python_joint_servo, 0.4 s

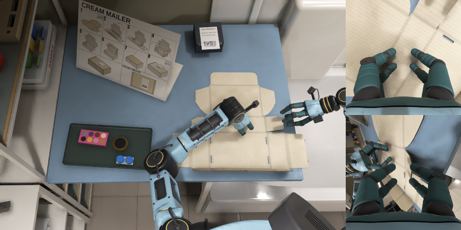R joints 61 38 -54 58 115 -88 97, 556 -172 923, -12 79 -60, 2 -60 -80, 28, tips 19 -23 131, 19 21 131, -19 21 131, -19 -22 131. L joints 59 18 -61 84 59 -81 86, 545 -4 886, 20 -32 -93, -85 -53 0, 29, tips 18 23 131, 19 -23 131, -19 -23 131, -19 23 131. Torso joints 672. Base. Camera -14 242 2159, 41 2 -91, 5 -100 0
right.servo_j([1.057, 0.657, -0.936, 1.004, 2.001, -1.533, 1.695])
right.gripper.move(0.028)
right.move_thumb(0.019, -0.023, 0.131)
right.move_index(0.019, 0.021, 0.131)
right.move_middle(-0.019, 0.021, 0.131)
right.move_ring(-0.019, -0.022, 0.131)
left.servo_j([1.034, 0.311, -1.061, 1.462, 1.036, -1.418, 1.509])
left.gripper.move(0.029)
left.move_thumb(0.018, 0.023, 0.131)
left.move_index(0.019, -0.023, 0.131)
left.move_middle(-0.019, -0.023, 0.131)
left.move_ring(-0.019, 0.023, 0.131)
torso.move(0.672)
base.move(0.000, 0.000, 0.000)

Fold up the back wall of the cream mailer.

right.servo_j([1.114, 0.472, -0.951, 0.597, 2.013, -1.698, 1.460])
right.gripper.move(0.029)
right.move_index(0.019, 0.022, 0.131)
right.move_middle(-0.019, 0.022, 0.131)
right.move_ring(-0.019, -0.023, 0.132)
left.servo_j([1.015, 0.313, -1.069, 1.454, 1.027, -1.394, 1.504])
left.move_index(0.019, -0.022, 0.132)
left.move_middle(-0.019, -0.017, 0.131)
left.move_ring(-0.019, 0.026, 0.133)
